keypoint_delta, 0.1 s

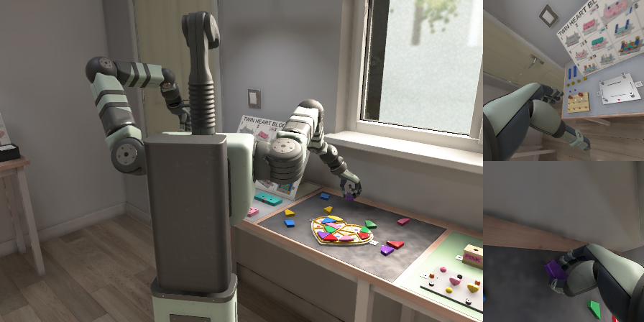R 422 613 1427, -1 100 -1, 100 1 -6, 22, tips 13 21 104, 20 55 105, 5 57 105, -9 34 51. L -234 354 1494, 0 100 0, -16 0 -99, 81, tips 13 10 103, 18 -89 104, 3 -89 105, -11 -90 102. Base. Camera 661, -1 31 95, 100 2 0

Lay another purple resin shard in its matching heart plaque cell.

R499486476511499489480500507t501507499i499496499m500496499r500500498 L500500500500500499500500499 B500500500
